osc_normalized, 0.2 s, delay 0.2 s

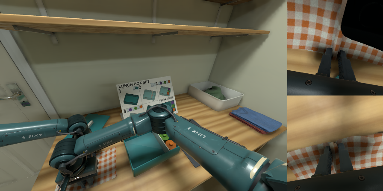R 328 150 13, 1 0 -100, -5 100 0, 16. L 440 155 14, 1 0 -100, -5 100 0, 15. Base. Camera 116 -24 501, 84 -22 -49, -26 -97 0

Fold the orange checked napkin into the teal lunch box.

[0.000, 0.000, 0.000, 0.000, 0.000, 0.000, 0.91, 0.000, 0.000, 0.000, 0.000, 0.000, 0.000, 0.87, 0.000, 0.000, 0.000]
